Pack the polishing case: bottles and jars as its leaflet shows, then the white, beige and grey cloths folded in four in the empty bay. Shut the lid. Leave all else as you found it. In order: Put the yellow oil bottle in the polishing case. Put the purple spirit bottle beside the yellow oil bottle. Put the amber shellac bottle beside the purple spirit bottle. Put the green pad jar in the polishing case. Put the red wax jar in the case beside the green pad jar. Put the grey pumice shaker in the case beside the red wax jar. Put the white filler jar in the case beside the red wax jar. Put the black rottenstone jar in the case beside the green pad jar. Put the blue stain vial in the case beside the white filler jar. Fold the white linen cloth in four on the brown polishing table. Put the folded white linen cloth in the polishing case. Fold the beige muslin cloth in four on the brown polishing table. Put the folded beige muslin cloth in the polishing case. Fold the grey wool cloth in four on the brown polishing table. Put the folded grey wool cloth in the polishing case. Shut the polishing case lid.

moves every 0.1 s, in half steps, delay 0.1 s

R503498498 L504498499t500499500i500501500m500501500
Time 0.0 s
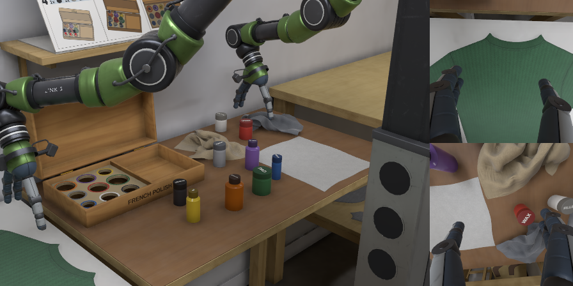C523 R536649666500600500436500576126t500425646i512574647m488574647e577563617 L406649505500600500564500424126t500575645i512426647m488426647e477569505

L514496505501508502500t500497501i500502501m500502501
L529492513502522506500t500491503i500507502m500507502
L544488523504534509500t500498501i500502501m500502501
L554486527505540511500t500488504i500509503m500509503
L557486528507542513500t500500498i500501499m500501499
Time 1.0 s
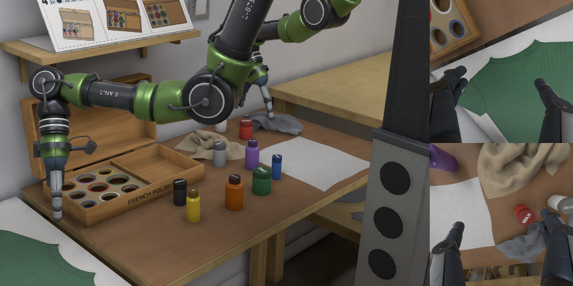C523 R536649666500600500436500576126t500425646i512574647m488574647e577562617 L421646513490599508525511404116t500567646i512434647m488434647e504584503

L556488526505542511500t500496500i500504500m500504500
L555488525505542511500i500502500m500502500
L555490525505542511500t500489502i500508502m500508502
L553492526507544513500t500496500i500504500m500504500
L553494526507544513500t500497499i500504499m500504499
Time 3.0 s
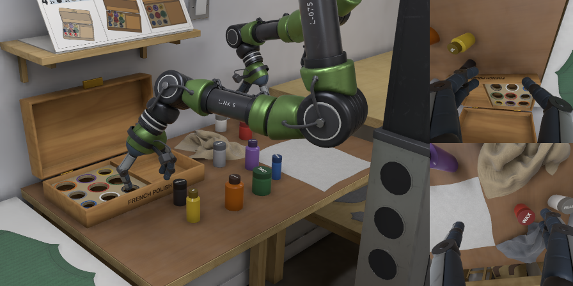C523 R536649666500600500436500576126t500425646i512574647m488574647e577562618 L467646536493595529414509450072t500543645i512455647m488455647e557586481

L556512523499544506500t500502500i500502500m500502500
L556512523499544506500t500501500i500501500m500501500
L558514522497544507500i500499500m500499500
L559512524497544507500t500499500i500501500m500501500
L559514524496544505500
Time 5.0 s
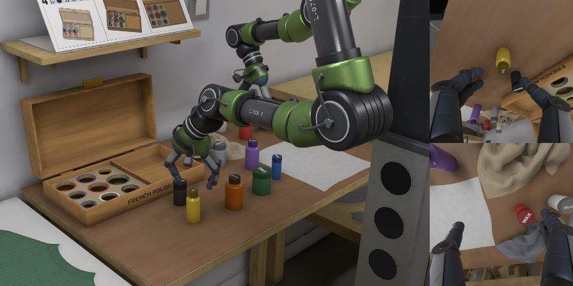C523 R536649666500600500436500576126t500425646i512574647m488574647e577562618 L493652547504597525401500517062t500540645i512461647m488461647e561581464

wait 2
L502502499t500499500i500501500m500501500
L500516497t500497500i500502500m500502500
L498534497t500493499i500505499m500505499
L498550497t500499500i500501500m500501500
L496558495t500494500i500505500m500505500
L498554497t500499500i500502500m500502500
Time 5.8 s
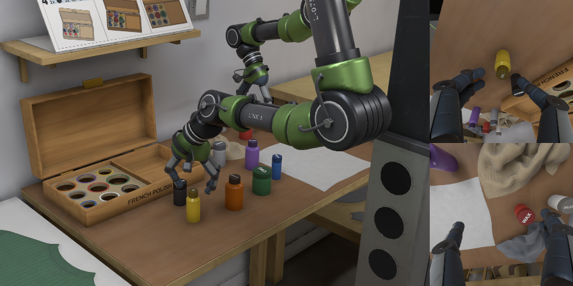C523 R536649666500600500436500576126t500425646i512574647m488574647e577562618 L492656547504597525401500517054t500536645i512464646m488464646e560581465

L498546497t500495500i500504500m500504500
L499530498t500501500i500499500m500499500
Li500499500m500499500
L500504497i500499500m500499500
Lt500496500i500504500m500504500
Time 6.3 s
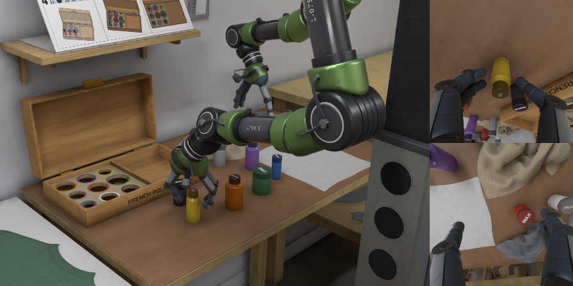C523 R536649666500600500436500576126t500425646i512574647m488574647e577562618 L491665547504597525401500517050t500534645i512466646m488466646e559582467

Li500505500m500505500
hold
Lt500496500i500505500m500505500
Lt500496500i500505500m500505500
Lt500496500i500505500m500505500
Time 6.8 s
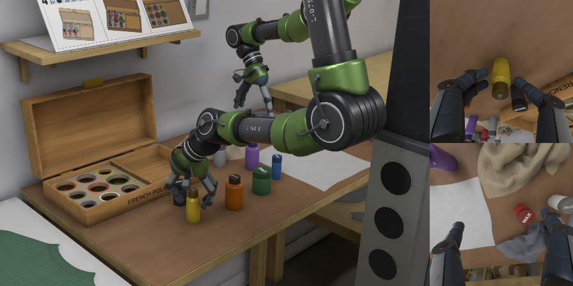C523 R536649666500600500436500576126t500425646i512574647m488574647e577562618 L491665546504597525401500517042t500530645i512471646m488471646e559582467

Lt500496500i500505500m500505500
Lt500496500i500505500m500505500
Lt500496500i500505500m500505500
Lt500496500i500505500m500505500
Lt500500501i500501500m500501500
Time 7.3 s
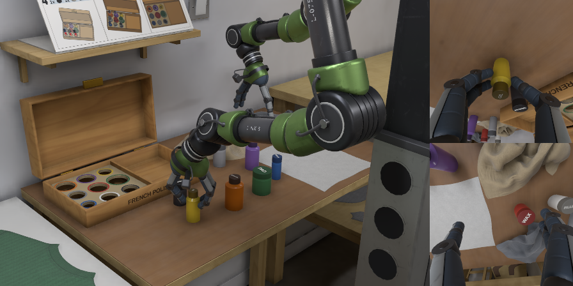C523 R536649666500600500436500576126t500425646i512574647m488574647e577562618 L491665546504597525401500517028t500524645i512479647m488479647e559582467

Lt500494498i500504498m500504498
L502500499t500488496i500508497m500508497
Lt500485494i500511496m500511496
hold
Li500511497m500512497
hold
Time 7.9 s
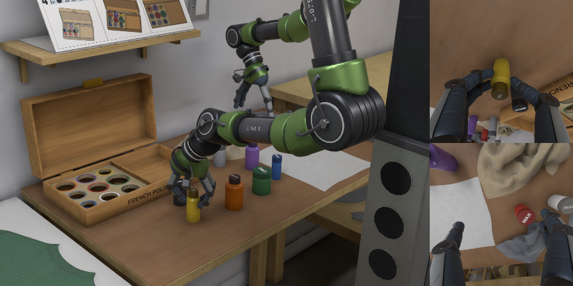C523 R536649666500600500436500576126t500425646i512574647m488574647e577562618 L492665547504597525401500517025t500521644i512480646m488479646e559582467

hold
L502474499t500488496m500512496
L500450500503500500500
L497422502
L486410508
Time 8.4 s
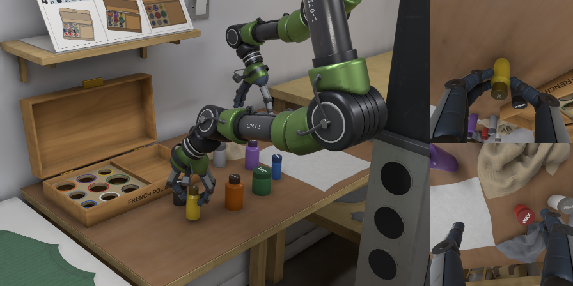C523 R536649666500600500436500576126t500425646i512574647m488574647e577562618 L491662547504597526401500517025t500521644i512480646m488479646e560582466

L463420527
L440442546
L418468561
L409486568
L405498571
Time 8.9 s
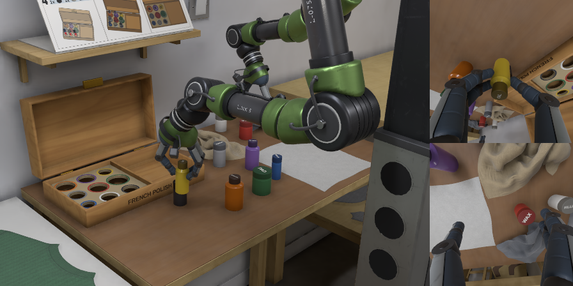C523 R536649666500600500436500576126t500425646i512574647m488574647e577562618 L483648553504596526401500517025t500521644i512480646m488479646e557585473

L407502572
L405502571
L405500571
L405500571
L407500572
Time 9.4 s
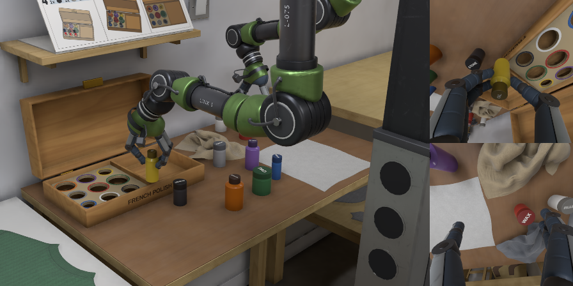C523 R536649666500600500436500576126t500425646i512574647m488574647e577562617 L463649568505596526401500517025t500521644i512480646m488479646e540590491

L407502572
L405502571
L410506567
L415508564
L428516554
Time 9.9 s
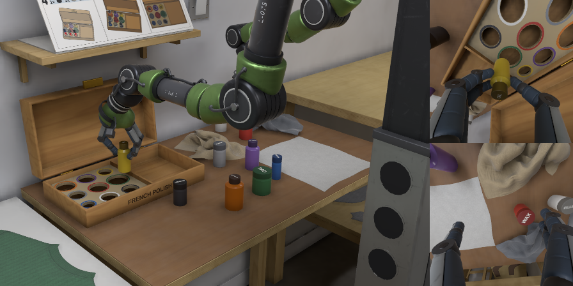C523 R536649666500600500436500576126t500425646i512574647m488574647e577562617 L443650584505596526401500517025t500521644i512480646m488479646e522588508

L441520545
L456522534
L467518526
L481512514
hold
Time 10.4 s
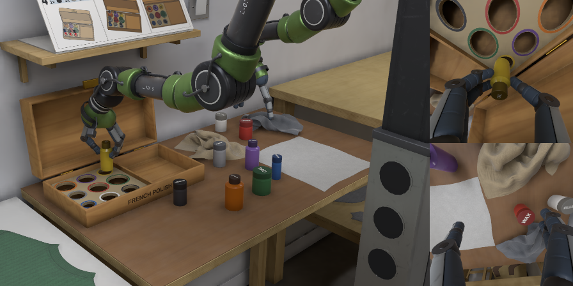C523 R536649666500600500436500576126t500425646i512574647m488574647e577563617 L430654594505596526401500517025t500521644i512480646m488479646e509583519

hold
hold
hold
L502498499
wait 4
L502500499496500495500
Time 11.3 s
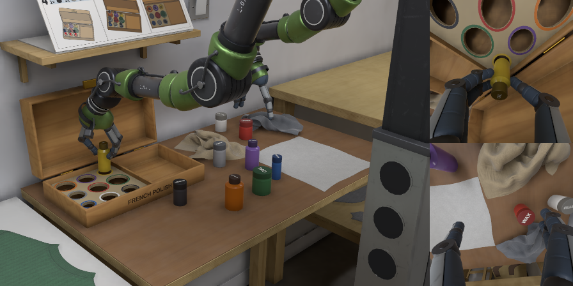C523 R536649666500600500436500576126t500425646i512574647m488574647e577562617 L429655594504596526401500517025t500521644i512480646m488479646e507582520

L499502498494500492500
L499506498
L499510498
L502518499
L502522499
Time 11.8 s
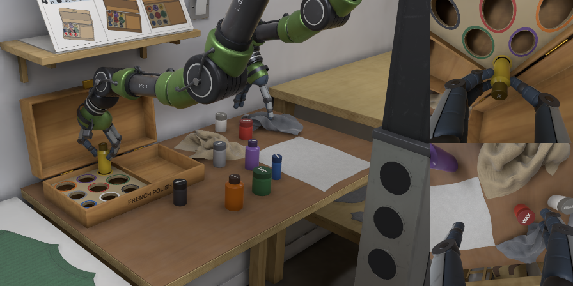C523 R536649666500600500436500576126t500425646i512574647m488574647e577562617 L428656594508597524402504517025t500521644i512480646m488479646e505581522

L503526498
L502526499
L502528499
L502526499
L502518499
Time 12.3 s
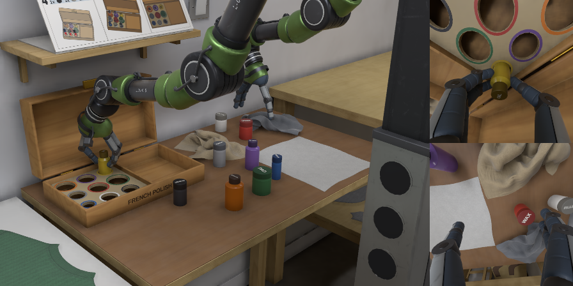C523 R536649666500600500436500576126t500425646i512574647m488574647e577563617 L429662594508597524402504517025t500521644i512480646m488479646e503580524

hold
Lt500489497i500512496m500513496
hold
hold
L503500498t500494498i500506498m500506498
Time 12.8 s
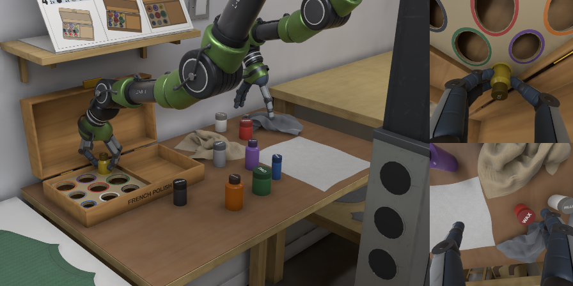C523 R536649666500600500436500576126t500425646i512574647m488574647e577562617 L428664595507597524402503517025t500522644i512480646m488480646e502579524

L502496499t500499500i500500501m500500501
Lt500501500i500498500m500498500
Lt500502500i500497500m500497500
Lt500504500i500497500m500497500
Lt500506500i500494500m500494500
hold
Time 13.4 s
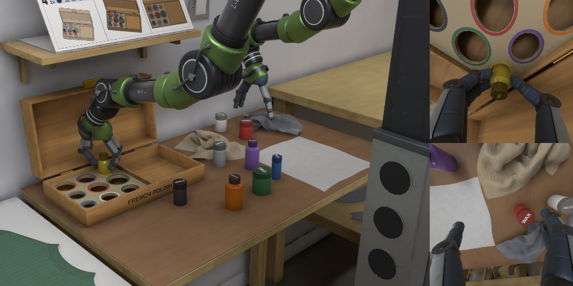C523 R536649666500600500436500576126t500425646i512574647m488574647e577562617 L428664595508597524402504517031t500525644i512477647m488476647e503579524

Lt500503501i500496500
hold
hold
L503474498
L505450494t500501500
L516432478501500502500
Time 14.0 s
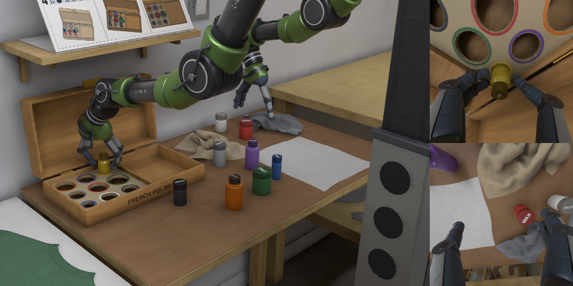C523 R536649666500600500436500576126t500425646i512574647m488574647e577562617 L428663595508597524402504517041t500529645i512471647m488471647e503579524

L534428461502500503500
L557436446504502505500
L576446445504502505500t500501500i500499500m500499500
L594464469
L605478498t500502500i500498500m500498500
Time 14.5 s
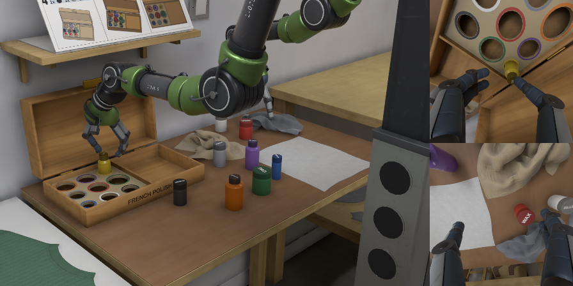C523 R536649666500600500436500576126t500425646i512574647m488574647e577563617 L436650587505597525402501518042t500530645i512471647m488471647e515586513

L612490525500500500500
L611496538t500502500i500498500m500498500
L612498543i500498500
L612498543t500502500i500498500m500498500
L612498543
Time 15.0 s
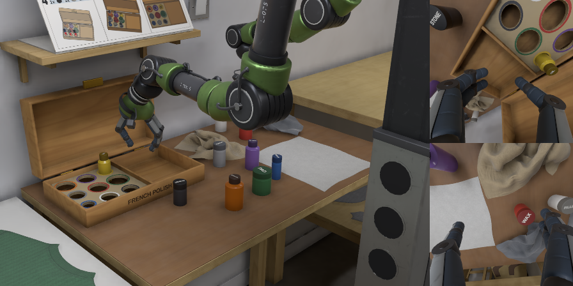C523 R536649666500600500436500576126t500425646i512574647m488574647e577562617 L458647591504597525402500518047t500533645i512469647m488469647e527589506

L612500540t500502500i500498500m500498500
L611498541
L611500541t500502500i500498500m500498500
L610498544i500498500
L612498543t500502500i500498500m500498500
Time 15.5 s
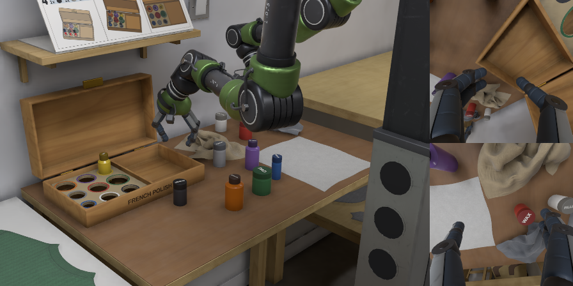C523 R536649666500600500436500576126t500425646i512574647m488574647e577562617 L481647600504597525402500517051t500535645i512467647m488467647e532589504

L612498543i500498500m500498500
L612498543t500502500i500498500m500498500
L611498541m500498500
L611498541t500502500i500498500m500498500
L609498542m500498500
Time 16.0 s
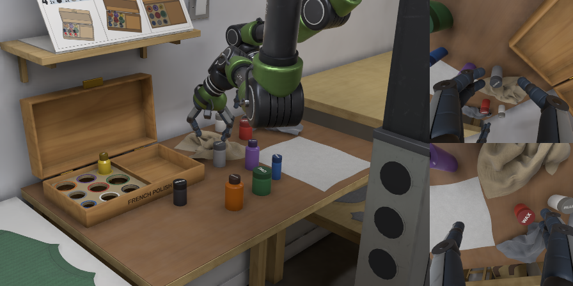C523 R536649666500600500436500576126t500425646i512574647m488574647e577562617 L505647610504597526402500517056t500537645i512464647m488464647e534589507

L609502542i500498500m500498500
L602520540t500501500
L590540536
L564562528
L540574518
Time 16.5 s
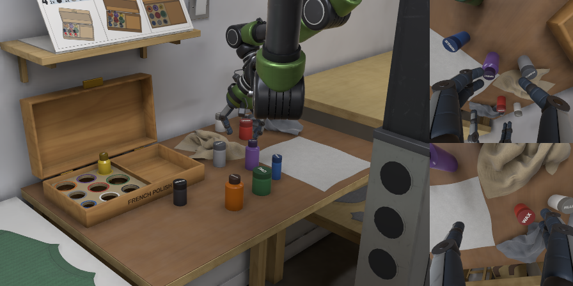C523 R536649666500600500436500576126t500425646i512574647m488574647e577562617 L527650619504597525402500517059t500539645i512462647m488462647e537588515

L521572509
L512562506
L506540501
hold
hold
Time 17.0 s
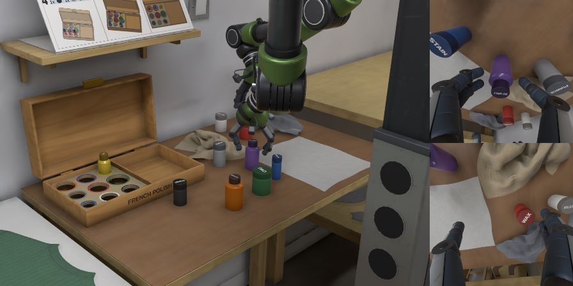C523 R536649666500600500436500576126t500425646i512574647m488574647e577562617 L532663622505597525402500518059t500539645i512462647m488462647e538586521

Lt500496500i500504500m500504500
Lt500495500i500505500m500505500
Lt500495500i500505500m500505500
Lt500495500i500505500m500505500
Lt500495500i500505500m500505500
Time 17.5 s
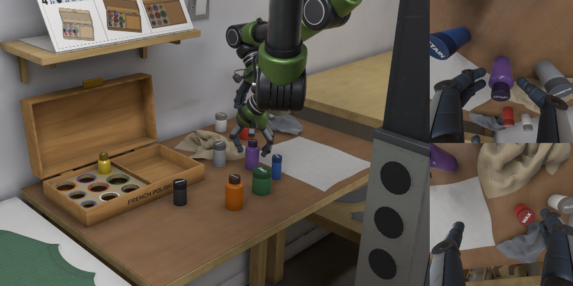C523 R536649666500600500436500576126t500425646i512574647m488574647e577562617 L532664622505597526402500518051t500535645i512466647m488466647e538586521

Lt500495500i500505500m500505500
Lt500495500i500505500m500505500
Lt500495500i500505500m500505500
Lt500495500i500505500m500506500
Lt500501500i500505500m500501500
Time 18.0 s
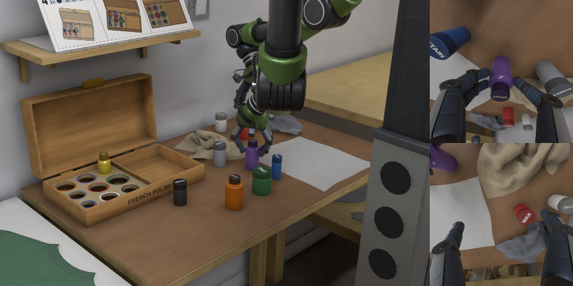C523 R536649666500600500436500576126t500425646i512574647m488574647e577562617 L532664622505597526402500518038t500528645i512473647m488473647e538586521

Lt500499500i500501500m500502500
Lt500493498i500504499m500506498
Lt500486496i500507498m500510497
Lt500483494i500511496m500513496
L502498499t500484495i500511497
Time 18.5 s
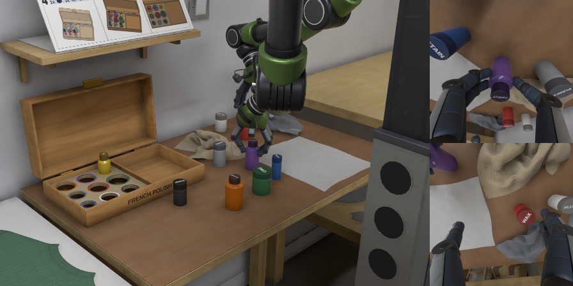C523 R536649666500600500436500576126t500425646i512574647m488574647e577562617 L532664622505597525402500518034t500526645i512476647m488474647e538586521

Lm500513496
hold
L500498497t500486496
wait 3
L500474497
L500448497
L496420495
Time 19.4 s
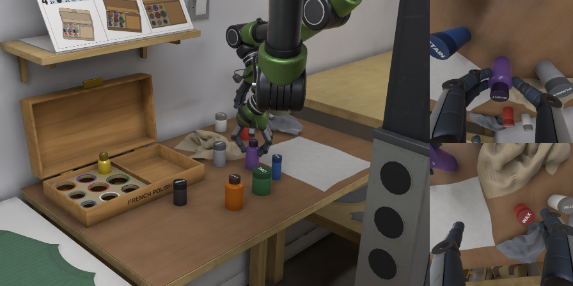C523 R536649666500600500436500576126t500425646i512574647m488574647e577562617 L532664622505597525402500518033t500525645i512476646m488474647e538586521

L489406491
L464414477
L439430463
L414458449
L403480441
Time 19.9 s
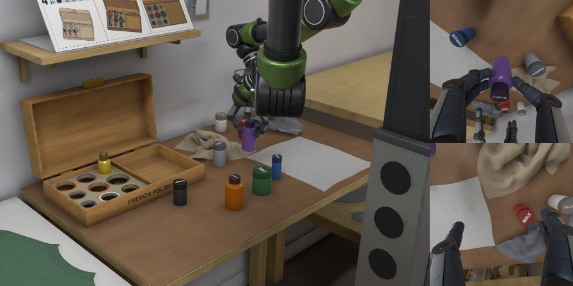C523 R536649666500600500436500576126t500425646i512574647m488574647e577562617 L527647619505597526402500518033t500525645i512476646m488474647e537588515

L398494438
L396500437
L396500437
L397500439
L397500439500498503500
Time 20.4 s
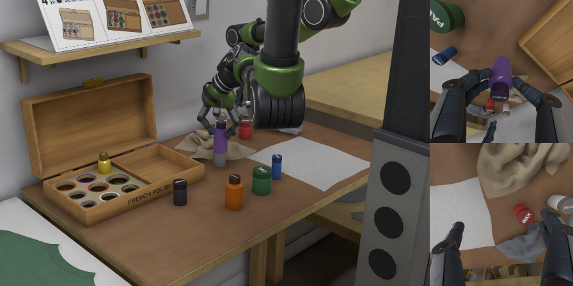C523 R536649666500600500436500576126t500425646i512574647m488574647e577562617 L506645607505597526402501518033t500525645i512476646m488474647e534589504

L397500439
L395500440
L395502440
L393504444
L393504447
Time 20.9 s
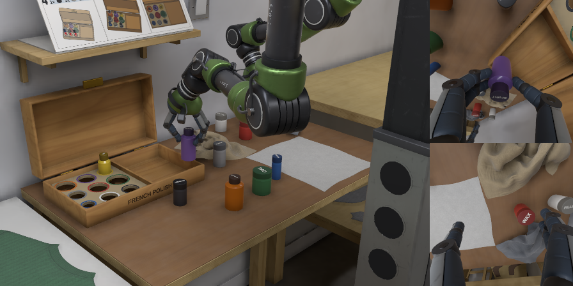C523 R536649666500600500436500576126t500425646i512574647m488574647e577562617 L484645594505597525401500517033t500525645i512476646m488474647e534590498

L391506451
L392508452
L390510454
L390508454
L388508455
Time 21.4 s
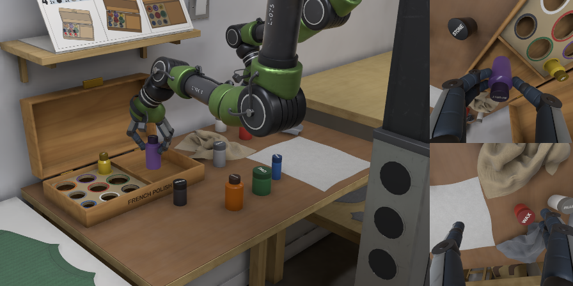C523 R536649666500600500436500576126t500425646i512574647m488574647e577562617 L461647584505597525401500517033t500525645i512476646m488474647e531590500

L390510454
L390510456
L390510464
L395512484499500498500
L404514507
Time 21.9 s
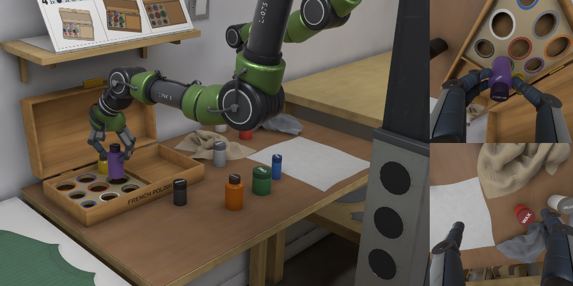C523 R536649666500600500436500576126t500425646i512574647m488574647e577562617 L437650576505597526401500517033t500525645i512476646m488474647e521588506

L421514530498500497500
L439514539
L456510539497500500500
L471508531497500500500
L484502519
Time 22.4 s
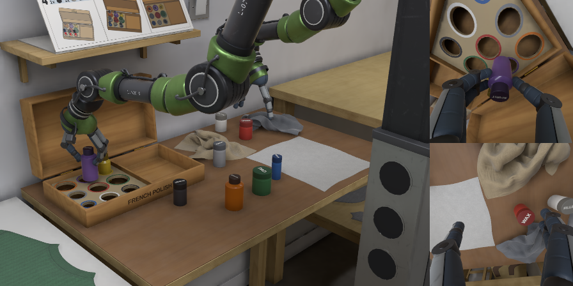C523 R536649666500600500436500576126t500425646i512574647m488574647e577562617 L421653580507597524402503517033t500525645i512476646m488474647e505583516

hold
hold
L502498499
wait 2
L500500500503498500500
L498502501
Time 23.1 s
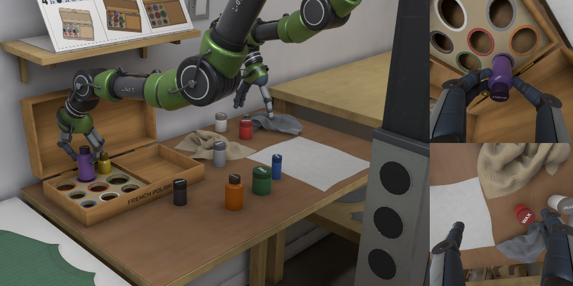C523 R536649666500600500436500576126t500425646i512574647m488574647e577562617 L418654583507597523402503517033t500525645i512476646m488474647e502581519

L497506500
L500508500
L502512499i500511496m500514496
L502518499
L502522499
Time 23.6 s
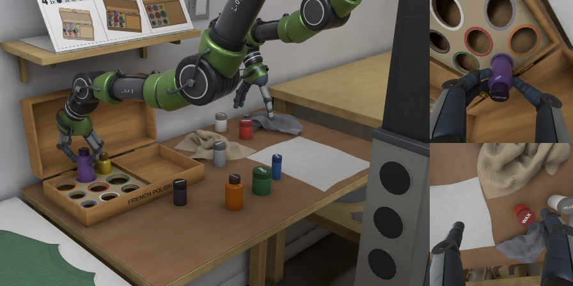C523 R536649666500600500436500576126t500425646i512574647m488574647e577562617 L418656583507597524401503517033t500525645i512476646m488474647e501580519

L502524499
L502524499
L502522499
L502514499
L503508498
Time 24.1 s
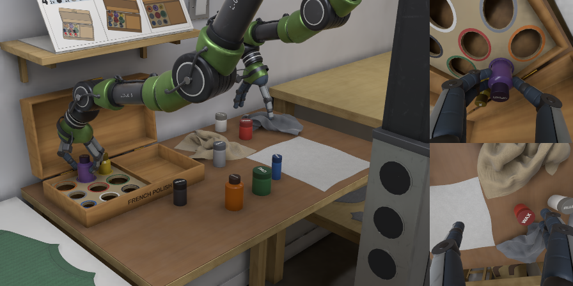C523 R536649666500600500436500576126t500425646i512574647m488574647e577562617 L418661583507597524401503517033t500525645i512477646m488474647e499579520

hold
L503500498
hold
hold
L502498499t500493499i500506499m500507499
L502496499t500501500i500501500m500501500
